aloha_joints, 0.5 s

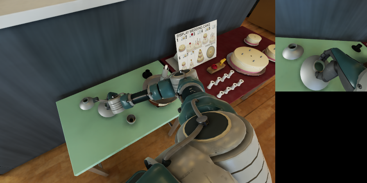R joints 43 47 -85 92 5 -55 127, 552 -192 59, 24 28 -93, 76 -65 0, 40, tips 15 19 124, 24 74 125, 6 74 125, -10 40 60, -21 40 54. Torso joints 812. Base. Head -41 54. Camera 109 -52 784, 44 -38 -81, -65 -76 0
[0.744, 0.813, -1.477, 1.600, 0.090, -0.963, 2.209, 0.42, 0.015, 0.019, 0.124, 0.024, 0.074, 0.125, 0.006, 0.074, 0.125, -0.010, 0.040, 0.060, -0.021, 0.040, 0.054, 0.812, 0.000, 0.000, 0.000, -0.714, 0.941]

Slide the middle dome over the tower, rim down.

[0.879, 1.007, -1.431, 1.912, 0.286, -1.114, 2.087, 0.26, 0.017, 0.038, 0.120, 0.023, 0.066, 0.124, 0.006, 0.064, 0.123, -0.011, 0.042, 0.057, -0.021, 0.041, 0.052, 0.812, 0.000, 0.000, 0.000, -0.713, 0.941]
